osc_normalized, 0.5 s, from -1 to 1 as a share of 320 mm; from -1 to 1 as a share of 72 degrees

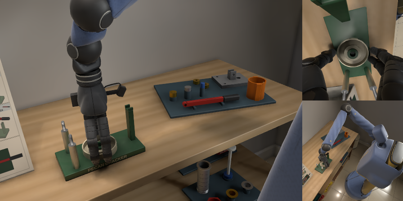R 546 315 38, 0 0 -100, -97 23 0, 97, tips 0 -61 177, 15 59 178, -15 59 178. Camera -75 464 481, 79 -40 -46, -47 -88 -4

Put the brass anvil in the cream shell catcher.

[0.002, 0.002, 0.045, 0.000, 0.000, 0.000, -0.30, 0.000, 0.000, 0.000, 0.000, 0.000, 0.000, 0.000, -0.009, 0.000]
